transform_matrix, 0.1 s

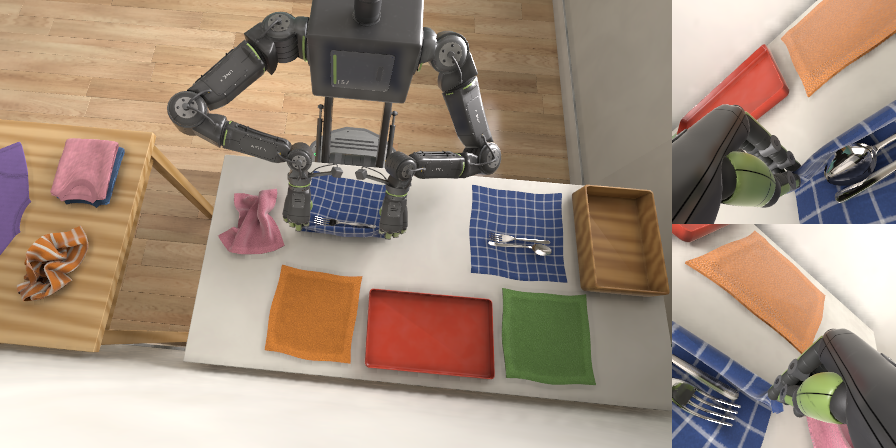R 464 -123 57, 9 0 -100, 100 0 9, 0, tips 12 53 122, 21 50 125, 3 54 127, -12 47 122, -28 49 109. L 465 115 59, 10 1 -100, -100 0 -10, 0, tips 15 -40 125, 22 -50 126, 5 -48 126, -13 -47 122, -28 -49 109. Base. Camera 784 3 1125, -29 -3 -96, -10 99 0
right matrix: -0.002 0.996 0.089 0.464 1.000 0.002 -0.003 -0.123 -0.003 0.089 -0.996 0.057; gripper: 0.000; thumb: 0.012 0.053 0.122; index: 0.021 0.050 0.125; middle: 0.003 0.054 0.127; ring: -0.012 0.047 0.122; little: -0.028 0.049 0.109
left matrix: 0.005 -0.995 0.098 0.465 -1.000 -0.005 0.006 0.115 -0.006 -0.098 -0.995 0.059; gripper: 0.000; thumb: 0.015 -0.040 0.125; index: 0.022 -0.050 0.126; middle: 0.005 -0.048 0.126; ring: -0.013 -0.047 0.122; little: -0.028 -0.049 0.109
base: 0.000 0.000 0.000

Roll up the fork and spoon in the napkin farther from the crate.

right matrix: -0.002 0.993 0.114 0.452 1.000 0.002 0.000 -0.124 0.000 0.114 -0.993 0.056; thumb: 0.019 0.080 0.108; index: 0.019 0.031 0.116; middle: 0.005 0.042 0.121; little: -0.028 0.050 0.109
left matrix: 0.005 -0.991 0.131 0.452 -1.000 -0.004 0.010 0.114 -0.009 -0.131 -0.991 0.059; gripper: 0.001; thumb: 0.020 -0.075 0.107; index: 0.019 -0.031 0.116; middle: 0.005 -0.039 0.121; ring: -0.012 -0.048 0.122
